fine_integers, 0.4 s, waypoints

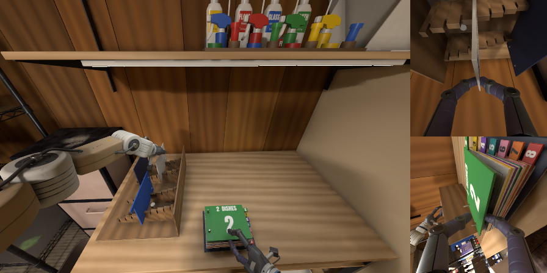R 334 -108 907, 77 48 -42, -45 -4 -89, 23, tips 0 -20 146, 0 19 146. L 703 227 1023, 72 0 -70, 0 100 0, 0, tips 0 7 145, 0 -6 146. Base. Head -2 32. Camera 105 -3 1502, 85 -3 -53, -3 -100 0
33388,-10803,90704,-16706,11654,-5109,2307,0,-2049,14568,0,1919,14601,70335,22722,102346,-4,23446,48,0,0,750,14457,0,-622,14557,0,0,0,-335,5590

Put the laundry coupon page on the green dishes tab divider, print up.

30776,-13373,93300,-15328,11911,-2423,2516,0,-2040,14570,0,2043,14648,70143,22732,104915,-42,23457,-48,0,0,-1818,12846,0,3159,11787,10,6,1,-315,5600
